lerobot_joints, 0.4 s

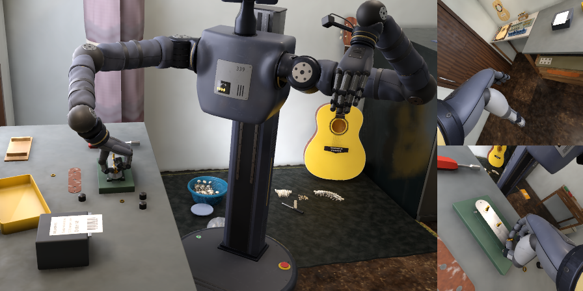R joints 92 31 -108 72 130 -92 -119, 504 -174 37, 0 0 -100, -90 43 0, 1, tips 18 34 106, 18 57 108, 6 43 70, -10 40 61, -21 40 55. L joints 22 92 26 117 97 -99 29, 374 410 345, 0 0 -100, -100 0 0, 96, tips 15 12 123, 21 -106 124, 4 -106 125, -13 -107 122, -28 -104 102. Torso joints 587. Camera 1607 669 740, -83 -39 -40, -45 89 6
{"right_j1.pos": 92.1, "right_j2.pos": 31.4, "right_j3.pos": -107.9, "right_j4.pos": 72.3, "right_j5.pos": 129.9, "right_j6.pos": -92.0, "right_j7.pos": -118.8, "right_grip.pos": 1, "right_thumb_x.pos": 17.9, "right_thumb_y.pos": 34.3, "right_thumb_z.pos": 105.9, "right_index_x.pos": 18.4, "right_index_y.pos": 57.1, "right_index_z.pos": 108.1, "right_middle_x.pos": 6.3, "right_middle_y.pos": 43.3, "right_middle_z.pos": 69.8, "right_ring_x.pos": -9.6, "right_ring_y.pos": 40.3, "right_ring_z.pos": 61.2, "right_little_x.pos": -20.7, "right_little_y.pos": 39.7, "right_little_z.pos": 55.3, "left_j1.pos": 21.9, "left_j2.pos": 91.8, "left_j3.pos": 26.5, "left_j4.pos": 117.5, "left_j5.pos": 96.9, "left_j6.pos": -99.2, "left_j7.pos": 28.7, "left_grip.pos": 100, "left_thumb_x.pos": 15.0, "left_thumb_y.pos": 12.0, "left_thumb_z.pos": 123.1, "left_index_x.pos": 21.1, "left_index_y.pos": -105.7, "left_index_z.pos": 124.2, "left_middle_x.pos": 4.0, "left_middle_y.pos": -106.2, "left_middle_z.pos": 125.3, "left_ring_x.pos": -12.6, "left_ring_y.pos": -106.9, "left_ring_z.pos": 121.5, "left_little_x.pos": -28.2, "left_little_y.pos": -104.4, "left_little_z.pos": 102.2, "t1.pos": 586.6}

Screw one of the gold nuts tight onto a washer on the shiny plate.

{"right_j1.pos": 94.5, "right_j2.pos": 46.7, "right_j3.pos": -110.1, "right_j4.pos": 89.1, "right_j5.pos": 131.0, "right_j6.pos": -60.3, "right_j7.pos": -77.8, "right_grip.pos": 0, "right_thumb_x.pos": 18.4, "right_thumb_y.pos": 38.4, "right_thumb_z.pos": 103.4, "right_index_x.pos": 19.4, "right_index_y.pos": 50.1, "right_index_z.pos": 104.7, "right_middle_x.pos": 6.3, "right_middle_y.pos": 43.3, "right_middle_z.pos": 65.4, "right_ring_x.pos": -9.7, "right_ring_y.pos": 40.3, "right_ring_z.pos": 58.3, "right_little_x.pos": -20.6, "right_little_y.pos": 39.8, "right_little_z.pos": 53.0, "left_j1.pos": 21.8, "left_j2.pos": 91.9, "left_j3.pos": 26.3, "left_j4.pos": 117.4, "left_j5.pos": 96.9, "left_j6.pos": -99.1, "left_j7.pos": 28.7, "left_grip.pos": 100, "left_thumb_x.pos": 15.0, "left_thumb_y.pos": 12.0, "left_thumb_z.pos": 123.1, "left_index_x.pos": 21.1, "left_index_y.pos": -105.7, "left_index_z.pos": 124.2, "left_middle_x.pos": 4.0, "left_middle_y.pos": -106.2, "left_middle_z.pos": 125.3, "left_ring_x.pos": -12.6, "left_ring_y.pos": -106.9, "left_ring_z.pos": 121.5, "left_little_x.pos": -28.2, "left_little_y.pos": -104.4, "left_little_z.pos": 102.2, "t1.pos": 587.2}
